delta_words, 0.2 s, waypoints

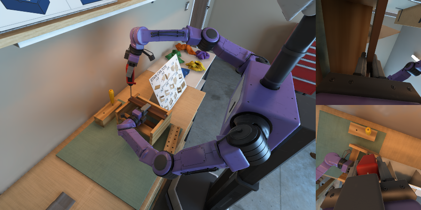R -110 517 771, -27 96 0, -1 0 100, 46. L 3 717 707, 54 1 84, 1 -100 1, 16. Base. Camera 874, 6 70 71, 100 -9 0

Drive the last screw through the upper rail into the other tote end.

R left 4 down 13 away 2 tipaway 0 close 10 L left 2 down 5 away 1 tipaway 0 close 16 B500500500
